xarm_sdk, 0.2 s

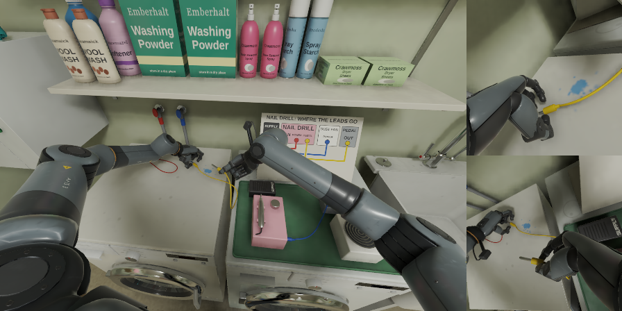R 537 195 159, -49 76 -43, 59 -7 -80, 0, tips 22 40 124, 25 64 123, 6 44 75, -13 41 67. L 677 415 9, 4 -1 -100, -96 28 -5, 15, tips 17 -25 108, 26 -68 109, 6 -44 75, -13 -40 67. Base. Camera 131 27 627, 71 23 -66, 31 -95 0
right.set_servo_cartesian([536.6, 195.0, 158.7, -118.0, -24.7, 45.5])
right.set_gripper_position(0)
right.move_thumb(21.5, 40.2, 123.8)
right.move_index(25.1, 64.2, 123.4)
right.move_middle(5.6, 43.9, 74.8)
right.move_ring(-13.1, 40.5, 66.7)
left.set_servo_cartesian([677.5, 414.6, 8.8, -177.4, 0.0, -106.2])
left.set_gripper_position(129)
left.move_thumb(17.3, -24.8, 107.5)
left.move_index(25.9, -68.1, 108.9)
left.move_middle(5.6, -43.6, 75.1)
left.move_ring(-13.1, -40.0, 66.6)
base.move(0.0, 0.0, 0.0)

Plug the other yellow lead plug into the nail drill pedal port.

right.set_servo_cartesian([536.3, 194.9, 159.0, -118.0, -24.7, 45.5])
right.move_thumb(24.8, 57.5, 117.2)
right.move_index(23.8, 51.1, 119.0)
right.move_middle(5.6, 43.9, 74.1)
right.move_ring(-13.1, 40.5, 66.0)
left.set_servo_cartesian([677.1, 413.7, -0.6, -177.4, -0.2, -106.6])
left.move_thumb(17.2, -24.7, 107.5)
left.move_index(25.9, -68.4, 108.8)
left.move_middle(5.6, -43.7, 74.4)
left.move_ring(-13.1, -40.0, 66.7)
